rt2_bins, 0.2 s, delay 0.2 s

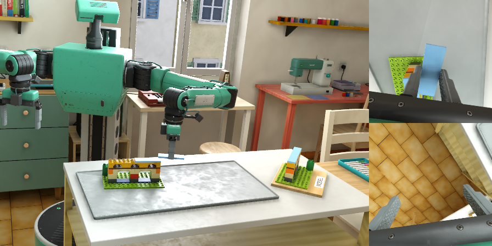R 633 -87 999, 0 1 -100, 0 100 1, 110. L 559 443 923, 1 1 -100, 99 12 1, 31. Base. Camera 2073 570 1514, -95 -6 -29, -9 99 9

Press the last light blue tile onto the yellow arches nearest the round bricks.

0 128 128 128 128 128 128 0 131 92 136 128 129 137 255 128 128 128
